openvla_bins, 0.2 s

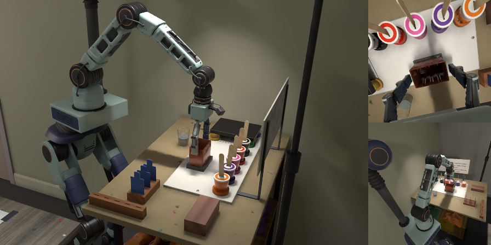R 64 89 1456, -2 91 41, -39 37 -84, 112. Base. Camera 775, 2 -91 -41

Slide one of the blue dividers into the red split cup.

128 124 126 128 128 128 206 128 128 128
